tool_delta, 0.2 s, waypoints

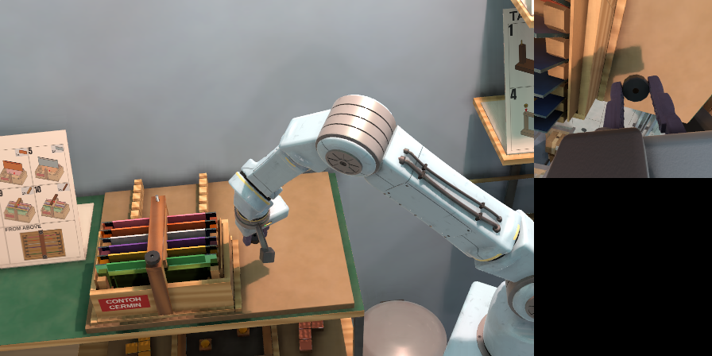R -108 1087 1047, -14 96 23, 85 0 53, 28. Base. Camera 1218, -4 66 75, 100 7 0

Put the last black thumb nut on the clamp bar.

R529484467503499486473 B500500500
